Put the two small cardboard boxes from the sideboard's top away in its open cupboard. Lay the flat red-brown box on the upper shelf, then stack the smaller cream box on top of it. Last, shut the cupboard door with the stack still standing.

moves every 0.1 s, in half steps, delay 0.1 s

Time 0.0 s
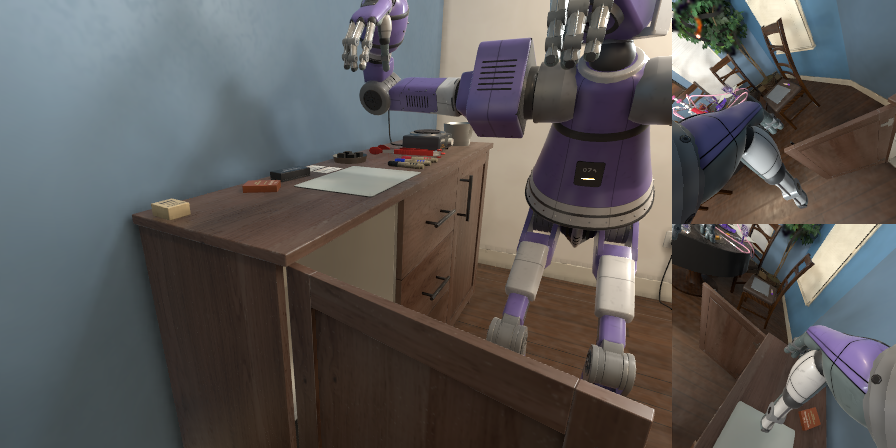C519 R518486469500600500446500416096t515488623i521606624m504606625r487607622e528501528 L563491370500600500554500584096t515512623i521394624m504394625r487393622e643466363

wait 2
R498500500
R494500501499498496500
R492502499497496494500
R488504500497494492500e496508499
R486504498497492490500e493512495
R482504498494490489500e493510495
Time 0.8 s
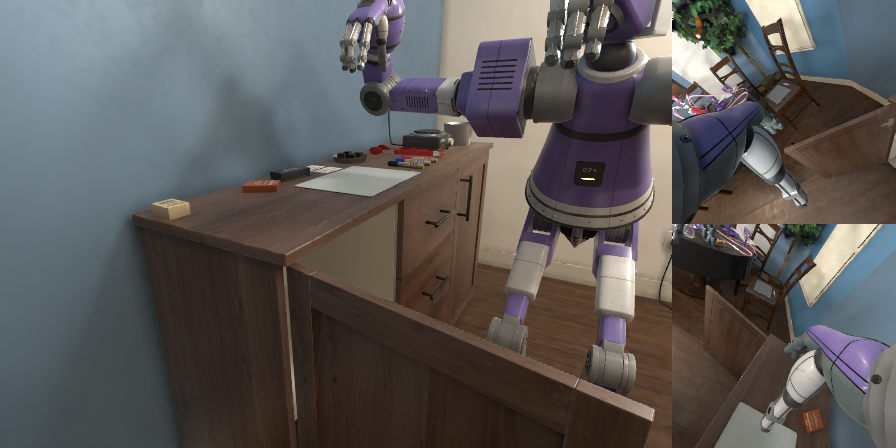C519 R517487468504600499448501415096t515488623i521606624m504606625r487607622e529502528 L563491370500600500554500584096t515512623i521394624m504394625r487393622e643466363

R477506497494490489500e496510499
R473508498492488487500e496510497
R471510496490486485500e495514493 Le500500500
R469512494490486485500e495514491
R465512493488486485500e492514489 Le500498500
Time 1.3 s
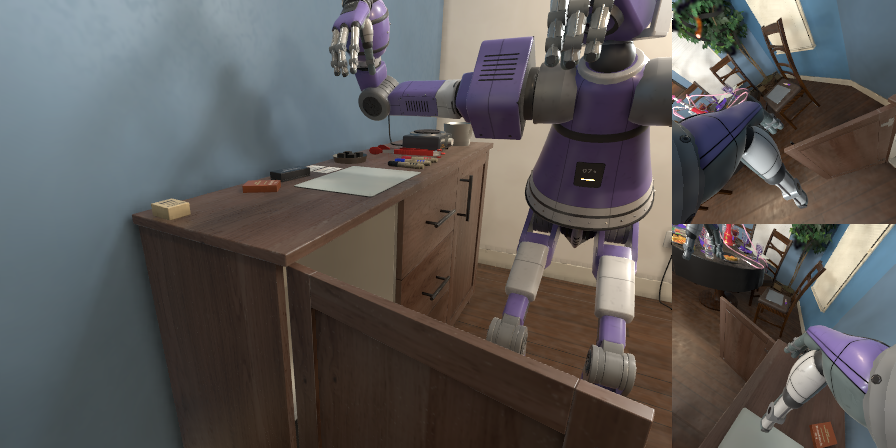C519 R511489468516599494457501410096t515488623i521606624m504606625r487607622e527505527 L563491370500600500554500584096t515512623i521394624m504394625r487393622e643466363

R463518493488486483500e492516485
R460518491486486484500e492512487
R458522489486486484500e492514485
R458522486484486486500e490512483
R457524484484486486500e489514481
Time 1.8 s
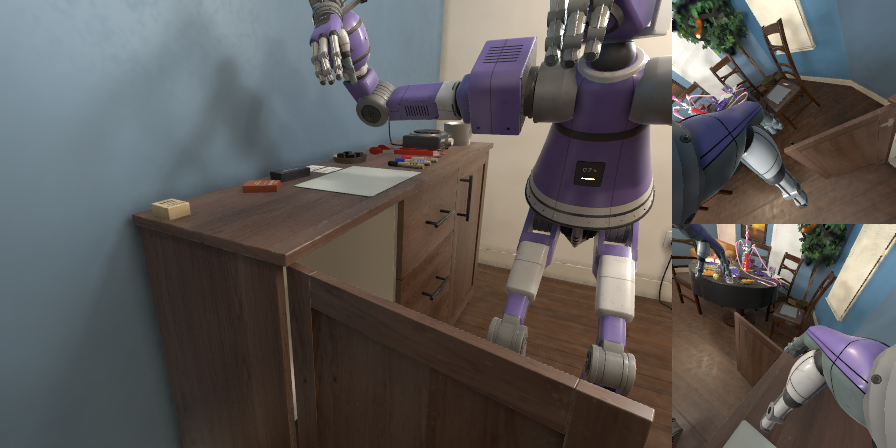C519 R502493465531594485469495405096t515488623i521606624m504606625r487607622e525508523 L563491370500600500554500584096t515512623i521394624m504394625r487393622e643466363

R457526484484488488500e489512481
R457526484484490488500e489512479
R457528482485492490500e489510479
R459530481485492490500e491510481
R459530481485494492500e491508481
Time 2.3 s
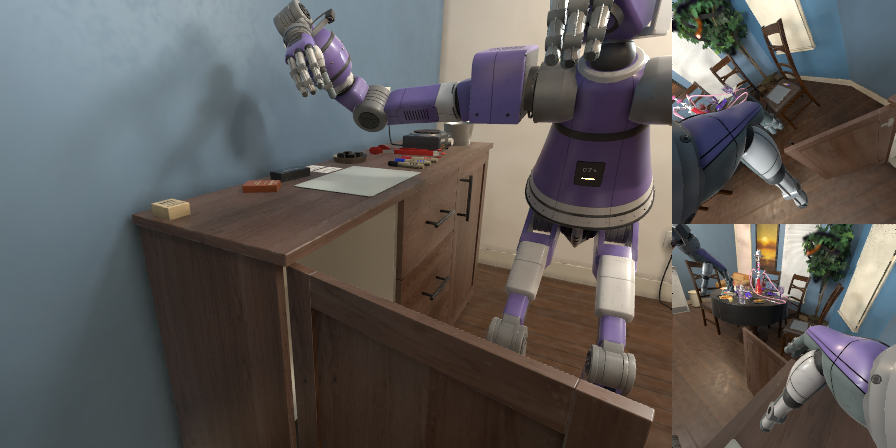C519 R492499461543587476478485404096t515488623i521606624m504606625r487607622e522511518 L563491370500600500554500584096t515512623i521394624m504394625r487393622e643466363

R461528483485496494500e491508481
R465528482487496496500e491506481
R468526484489498495500e492502483
R470524486492500497500e492502483
R472520488492500499500e492500483
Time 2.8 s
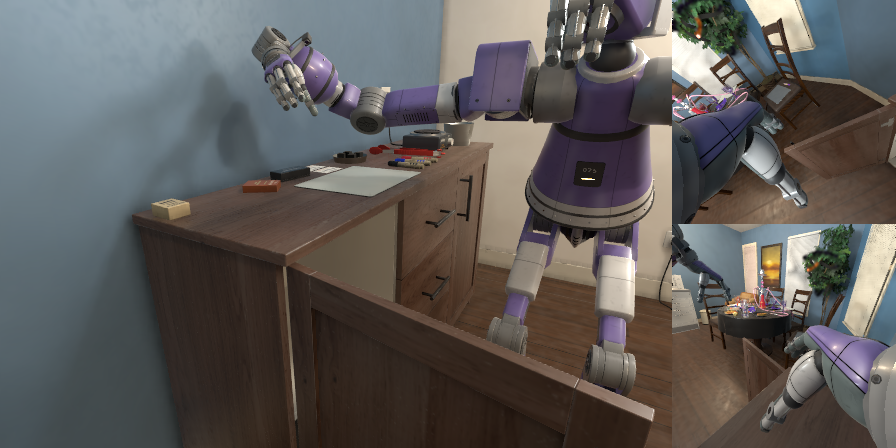C519 R482506456550581468481474405096t515488623i521606624m504606625r487607622e520512514 L563491370500600500554500584096t515512623i521394624m504394625r487393622e643466363

R476518489492500499500e492500485
R479516491494500499500
R481514492496502499500
R485510496496502501500
R489508495
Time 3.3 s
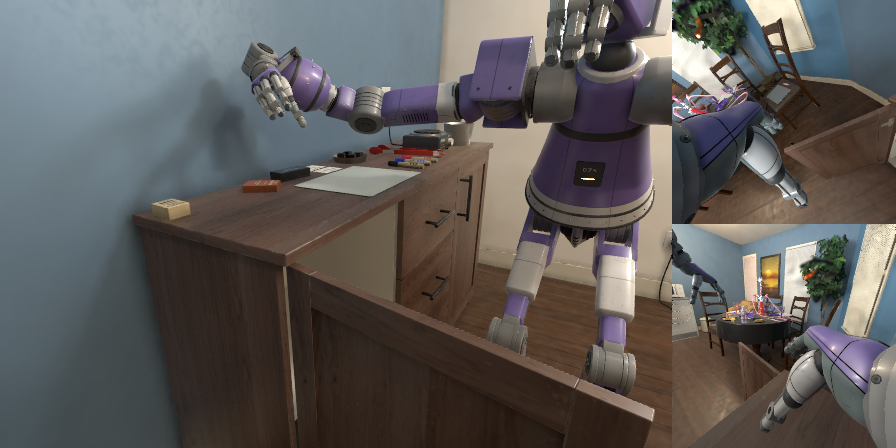C519 R476510453551578463481469407096t515488623i521606624m504606625r487607622e518511510 L563491370500600500554500584096t515512623i521394624m504394625r487393622e643466363

R494506497
R496502499
hold
hold
hold
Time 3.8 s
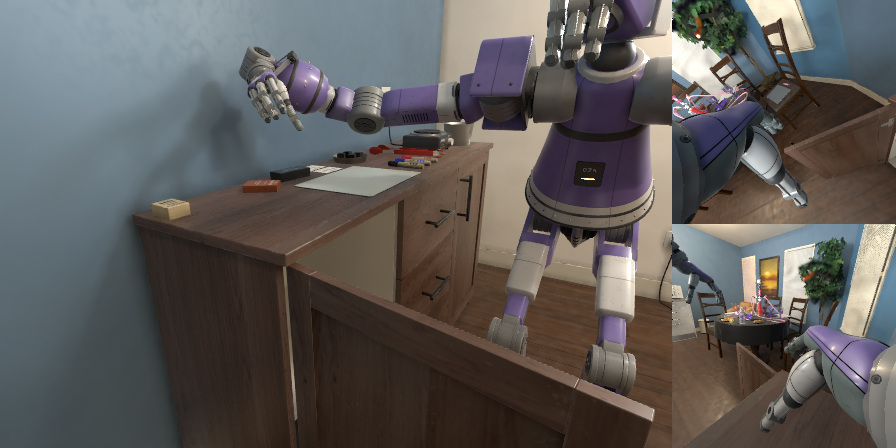C519 R475511453550578462480467407096t515488623i521606624m504606625r487607622e518511509 L563491370500600500554500584096t515512623i521394624m504394625r487393622e643466363

R500500500
R500502498500500502500
R497504496501500504500
R495506493501500508500e501510494
R493510491504502512500e494512489
R490512487506502513500e496514484
R486512484506504517500e498518482
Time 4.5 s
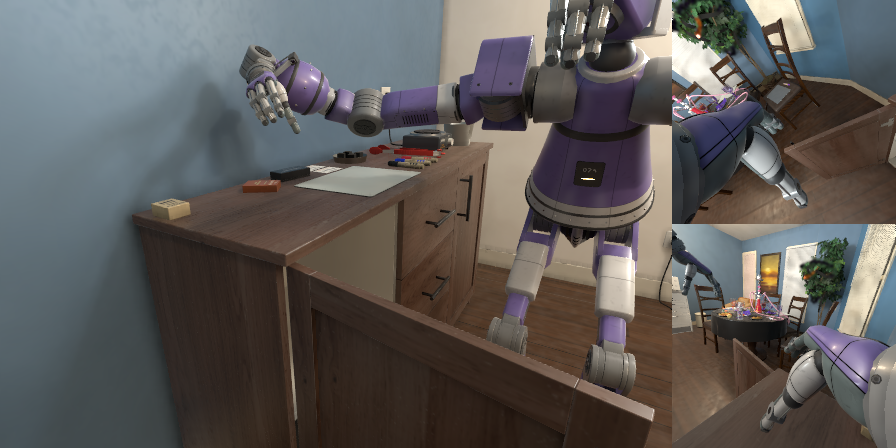C519 R473513451545581463482468407096t515488623i521606624m504606625r487607622e517513508 L563491370500600500554500584096t515512623i521394624m504394625r487393622e643466363

R481512482507506521500e495522476
R477512481507508525500e497524476
R473508479506510527500e497524474
R467504480506512529500e495524466
R463498481506516531500e495526460
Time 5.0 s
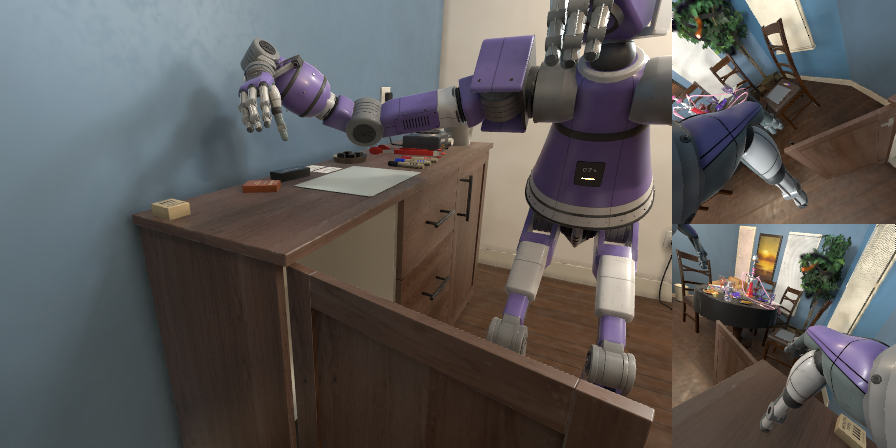C519 R467516446525591466482470406096t515488623i521606624m504606625r487607622e516518502 L563491370500600500554500584096t515512623i521394624m504394625r487393622e643466363

R457492484507520533500e496526456
R454486490507526533500e496524452
R451480497507530533500e497522448
R450476503504534532500e498522444
R449470511504538530500e498516440
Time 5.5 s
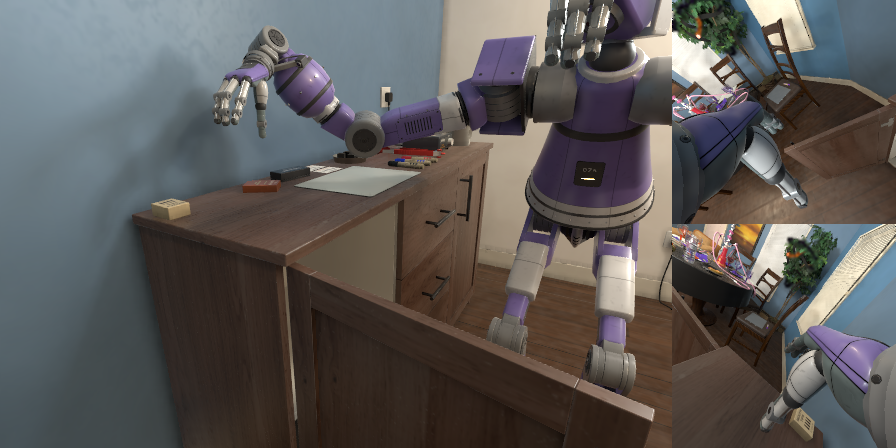C519 R454513444491595470471469410096t515488623i521606624m504606625r487607622e515524491 L563491370500600500554500584096t515512623i521394624m504394625r487393622e643466363

R450468521503540526500e500510437
R456468530503544524500e501508433
R461472542500548518500e505508429
R470478548500548512500e507504430
R479486557499550506500e509498430
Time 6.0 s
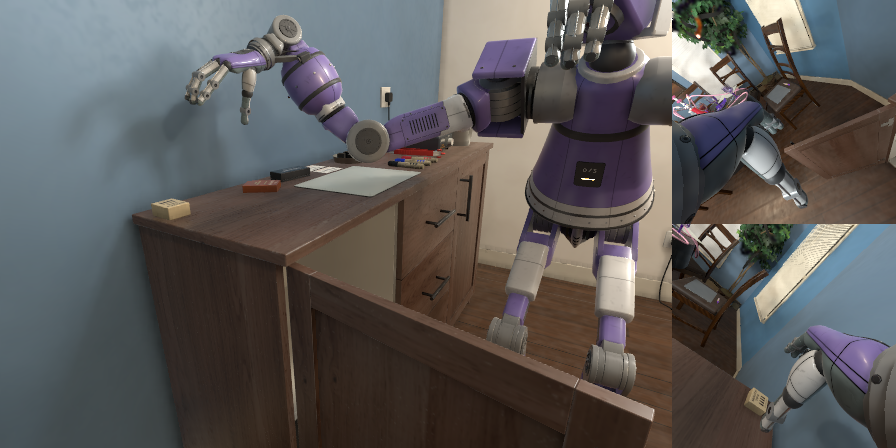C519 R442505452463591480446462425096t515488623i521606624m504606625r488607622e515527474 L563491370500600500554500584096t515512623i521394624m504394625r487393622e643466363

R490496562498550500500e511494430
R500506561497550494500e513490432
R510516559499546490500e514486436
R520526558498544484500e516484437
R527534553499542480500e516482441
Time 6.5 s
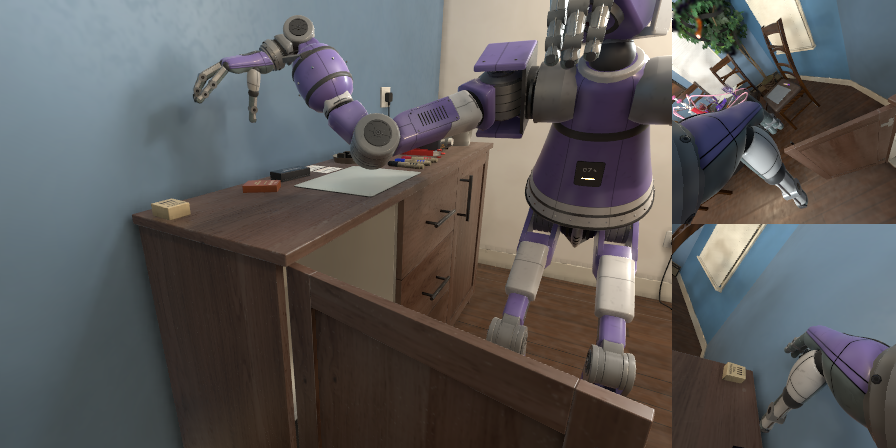C519 R441506468461592493419462455096t515488623i521606624m504606625r487607622e518525457 L563491370500600500554500584096t515512623i521394624m504394625r487393622e643466363

R534540544499538476500e517480443
R541542537499534474500e517480449
R544544528499528474500e518480453
R546542524499526474500e518480457
R545540516499522476500e517480463
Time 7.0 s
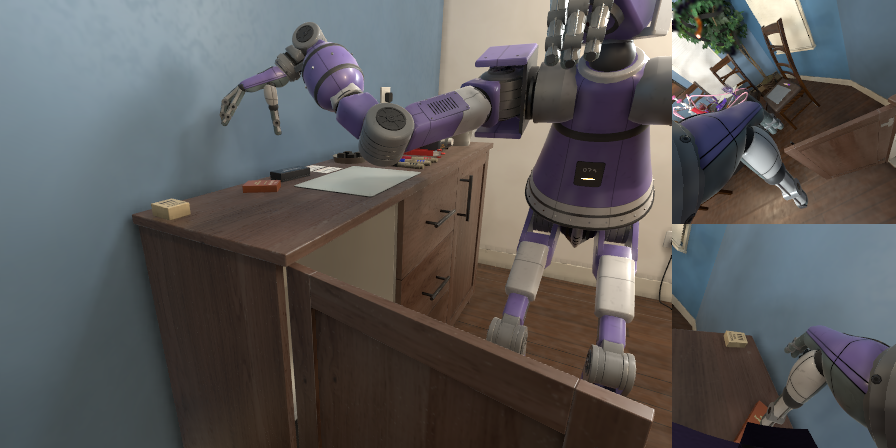C519 R451517478479598500404480483096t515488623i521606624m504606625r487607622e522520443 L563491370500600500554500584096t515512623i521394624m504394625r487393622e643466363

R542534511499518478500e514482470
R539530507499514480500e513484474
R533524506500510482500e509488481
R525518503500506486500e508490487
R518512502501504490500e505494491
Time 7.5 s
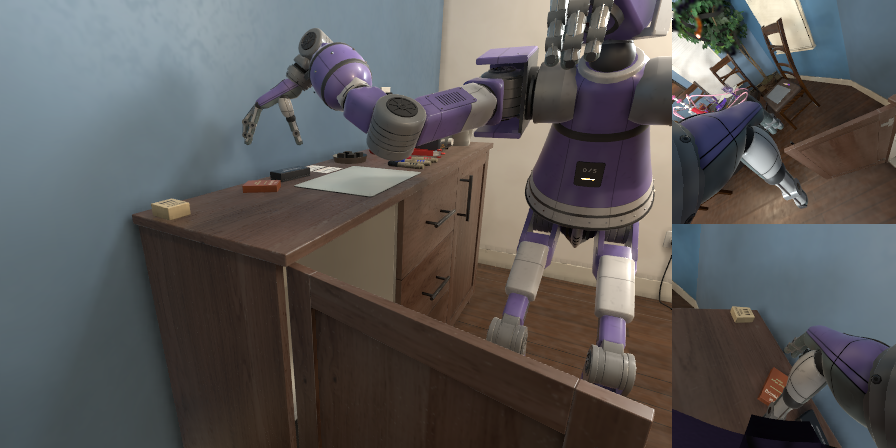C519 R462525480497600500400497497096t515488623i521606624m504606625r487607622e525516436 L563491370500600500554500584096t515512623i521394624m504394625r487393622e643466363

R510506501e503496494
hold
hold
hold
R487510508500502500500
R474522516
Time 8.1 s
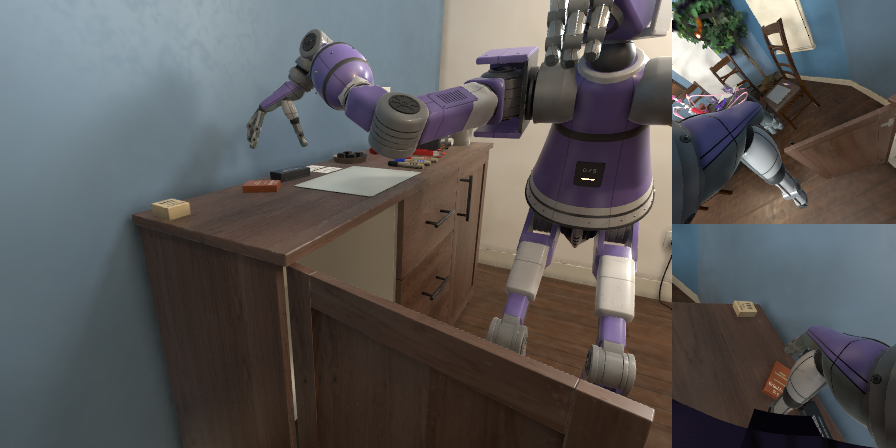C519 R464526481500600500400500498096t515488623i521606624m504606625r487607622e526515434 L563491370500600500554500584096t515512623i521394624m504394625r487393622e643466363

R461534525500502500500
R455542528498502500500
R455550528
R461554523500502502500
R474548516
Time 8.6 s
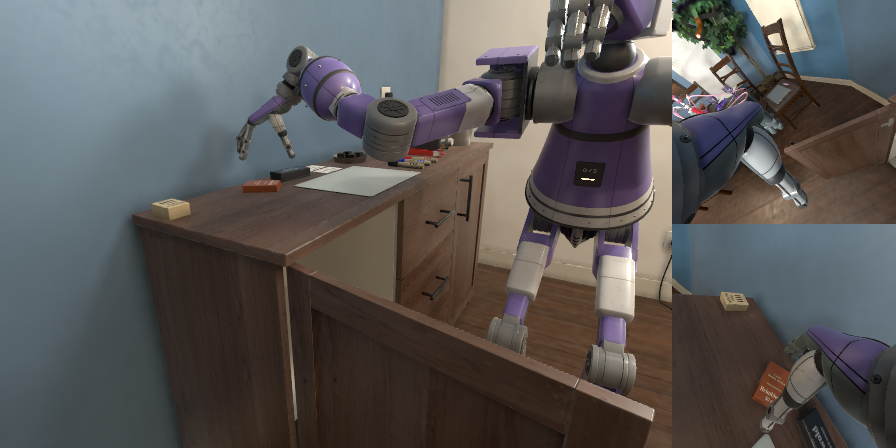C519 R453537487501600499400501500096t515488623i521606624m504606625r487607622e522519442 L563491370500600500554500584096t515512623i521394624m504394625r487393622e643466363

R485536510
R495520505
hold
R500502498500500500500
R500500498
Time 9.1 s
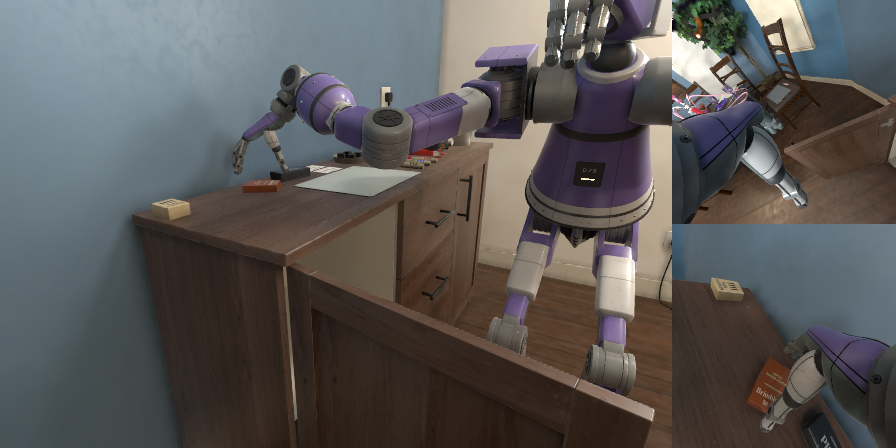C519 R451543489500600500400500500096t515488623i521606624m504606625r487607622e522521443 L563491370500600500554500584096t515512623i521394624m504394625r487393622e643466363

R500502500t500502501i500498501m500497500r500497500
R500518498500498500500t500505501i500495501m500495500r500495500
R498538498500496500500t500504501m500495500r500495500
R498546498t500505501i500494501m500495500r500495500
R498542500t500506500i500495500m500495500r500495500
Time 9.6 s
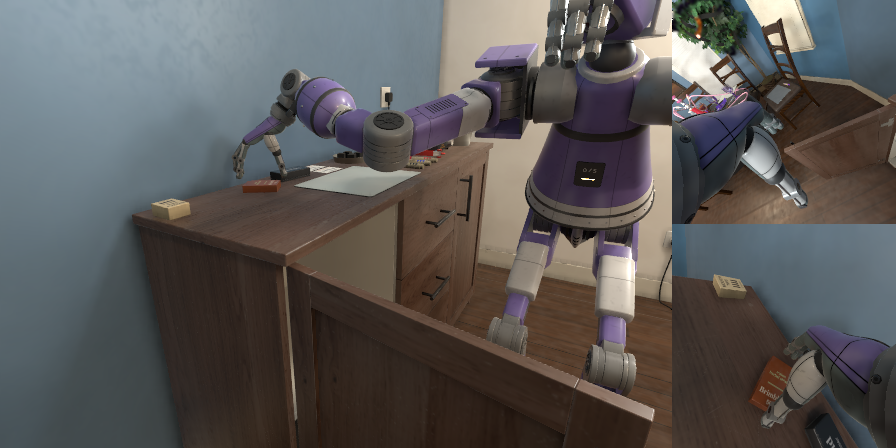C519 R450547488500600500400500499094t515492624i521601625m504602625r488602622e523523443 L563491370500600500554500584096t515512623i521394624m504394625r487393622e643466363

R500526500i500495500m500495500r500495500
R500510500t500504500i500496500m500495500r500495500
Rt499500500i500498500m500495500r500495500
Ri500501500m500495500r500495500
Rt500505501i500499500m500499500r500496500
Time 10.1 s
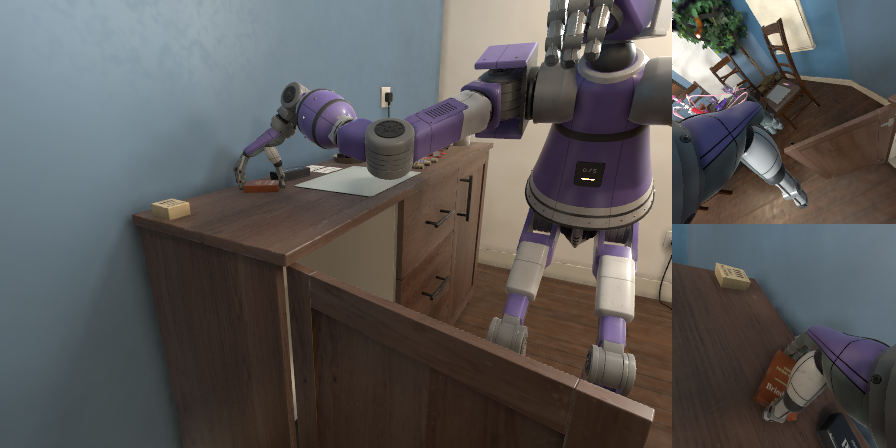C519 R450552489500600500400500499084t515496624i521595625m504595625r488594622e524526443 L563491370500600500554500584096t515512623i521394624m504394625r487393622e643466363

Rt501513501i500495501r500499500
Rt501520501i500491501m500498500r500499500
Rt500521501i500490501m500495500r500498500
Rm500494500
Ri500489501r500496501
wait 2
R505480491e501484490
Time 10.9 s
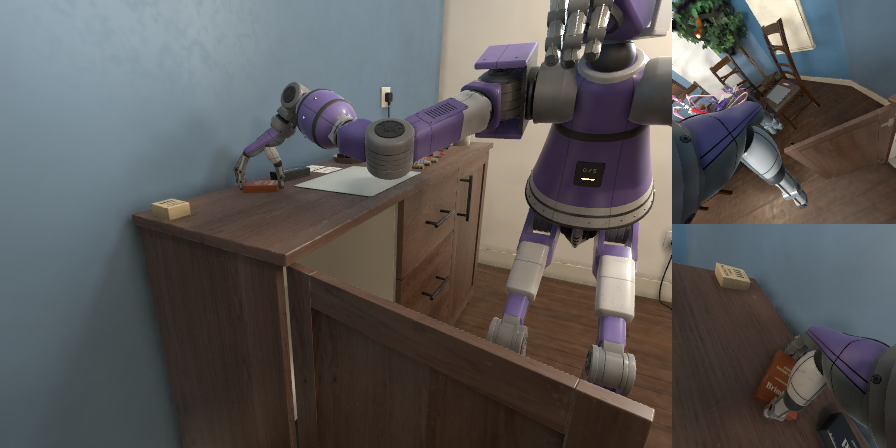C519 R450552488500600500400500499080t516500625i521595626m504595625r487594622e524526443 L563491370500600500554500584096t515512623i521394624m504394625r487393622e643466363

R511458478r500498500
R526448452503500504500
R539454428505500505500
R548466407503500506500
R553478398503500506500
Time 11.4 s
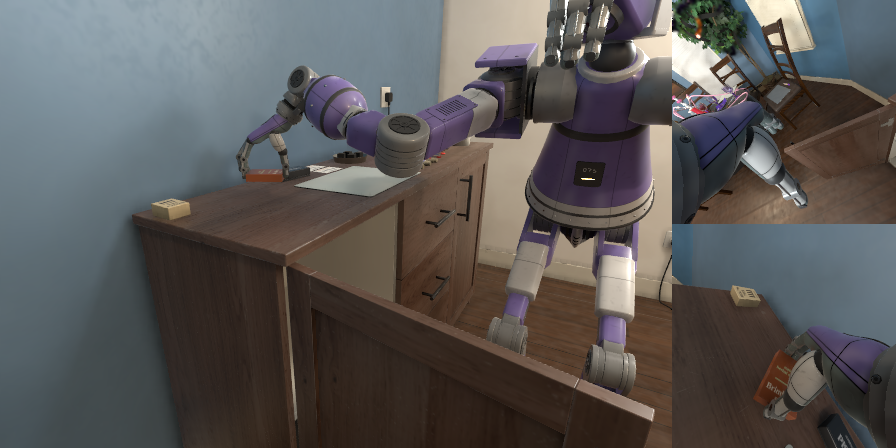C519 R456543477497600502400497499080t516500625i521595626m504595625r487595622e528524435 L563491370500600500554500584096t515512623i521394624m504394625r487393622e643466363

R556488394503500506500e584514422
R557494395503500506500e586528438
R558496393501498506500e586556462
R559500395501498506500e579576485
R559502395501498506500e573580500
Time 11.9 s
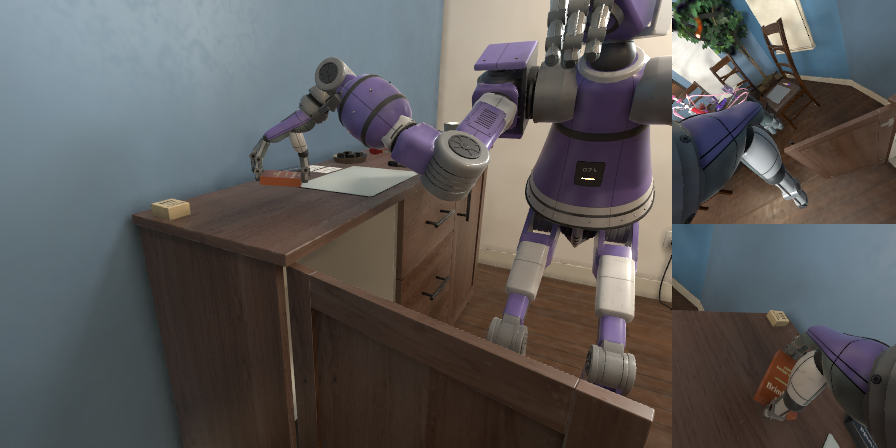C519 R470540451491600504400491498080t516500625i521595626m504595625r487595622e549531418 L563491370500600500554500584096t515512623i521394624m504394625r487393622e643466363

R559504395501498506500e566576509
R559504397499496506500e559568518
R561504399499496506500e552562523
R561506401499496506500t499518500i499489501r501497500e542556529
R561510401499494506500e533552532
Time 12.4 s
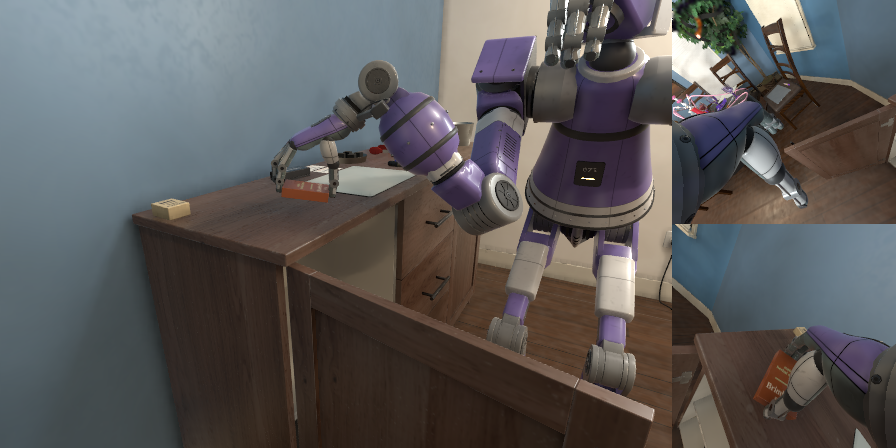C519 R485541424484599504401484496080t516500625i521595626m504595625r487595622e566549421 L563491370500600500554500584096t515512623i521394624m504394625r487393622e643466363

R564518403497494506500e525548537
R564526407497496504500e515544538
R565540411498496502500e510542543
R560554419498498500500e504538546
R554576436500502498500e499540555
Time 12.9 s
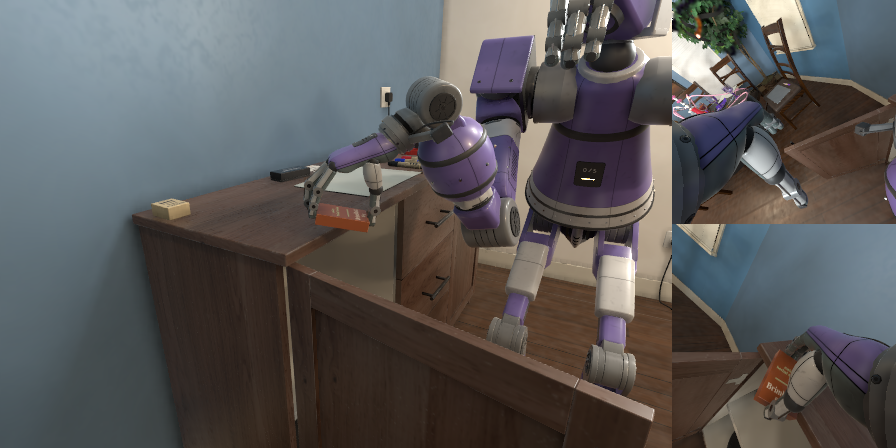C519 R502547399479598502403479492080t515499624i521594626m504595625r488594622e572561430 L563491370500600500554500584096t515512623i521394624m504394625r487393622e643466363

R544594456499506496500e492540562
R528610480501508494500e483538571
R510616503501510494500e487534570
R493614521501512494500e502530562
R482614533499512492500
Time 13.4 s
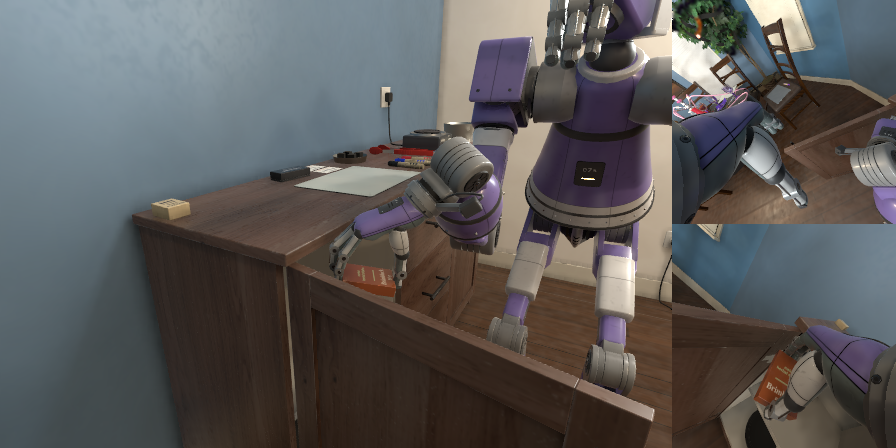C519 R510573393482598504402482499080t515499624i521594626m504595625r488594622e571571446 L563491370500600500554500584096t515512623i521394624m504394625r487393622e643466363

R473608542499512492500e502522558
R466602547499512494500e473516570
R459600554499514496500e450508579
R457594556497514494500e448502578
R456590560497514494500e464500563
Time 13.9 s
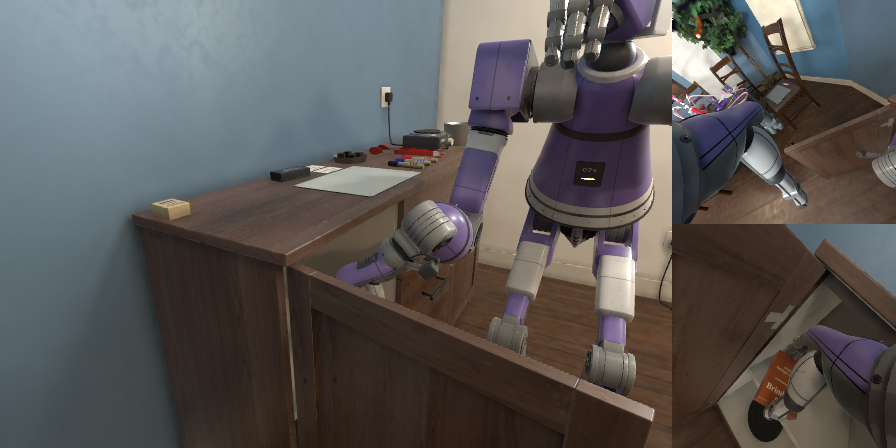C519 R502600404488599505401488510080t515499624i521594626m504595625r488594622e567576462 L563491370500600500554500584096t515512623i521394624m504394625r487393622e643466363

R452586565497514494500
R451582567497514494500
R447580572497514492500
R449578571495514493500
R449576571495514493500
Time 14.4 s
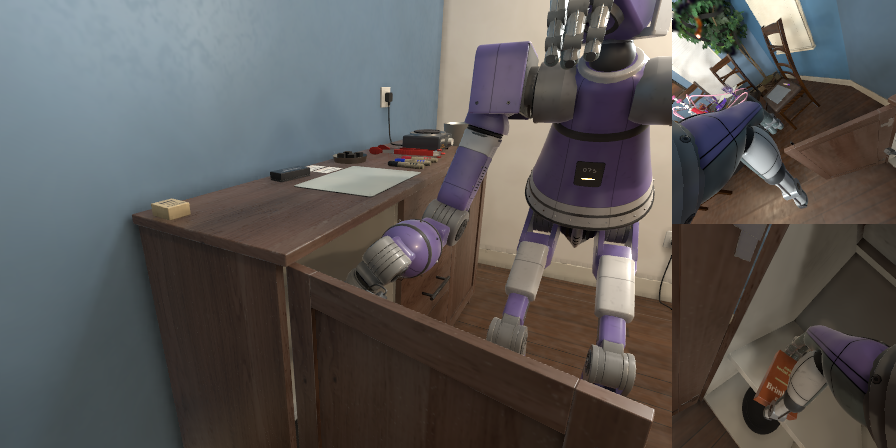C519 R490622421495600504403495523080t515499624i521594626m504595625r488594622e562576475 L563491370500600500554500584096t515512623i521394624m504394625r487393622e643466363

R451574567495514495500
R456570560496512497500
R471560540497508496500
R485548524
R493526509500502500500
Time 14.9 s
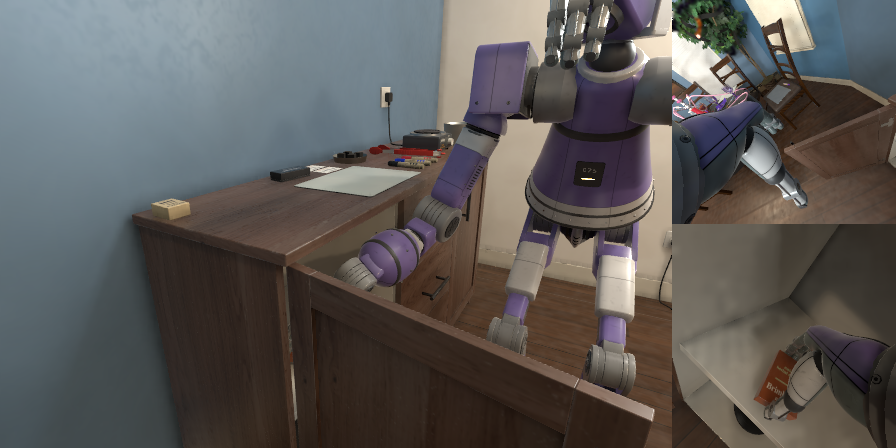C519 R480640436501600500406500533080t515499624i521594626m504595625r488594622e558574478 L563491370500600500554500584096t515512623i521394624m504394625r487393622e643466363

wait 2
R500498500
hold
R500504500
R498508500
R500510500
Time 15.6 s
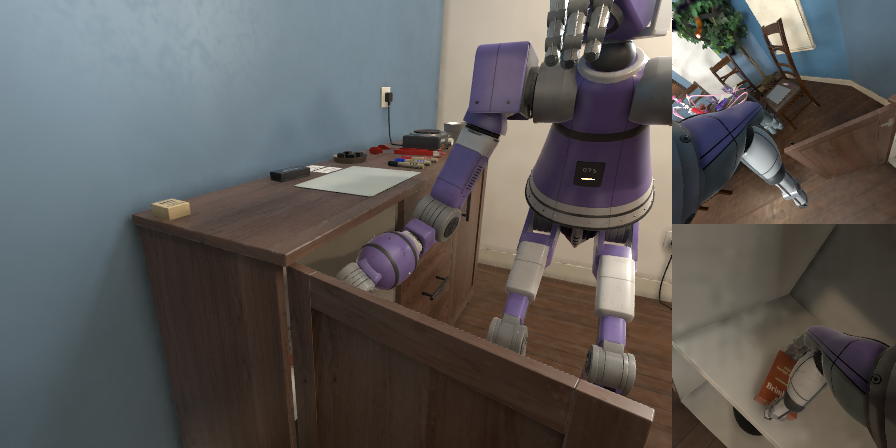C519 R479643437500600500406500533080t515499624i521594626m504595625r488594622e557574477 L563491370500600500554500584096t515512623i521394624m504394625r487393622e643466363

R500508500
R500508500
R500510500
R500500500
Rt501519501i500491501m501495500r499497500
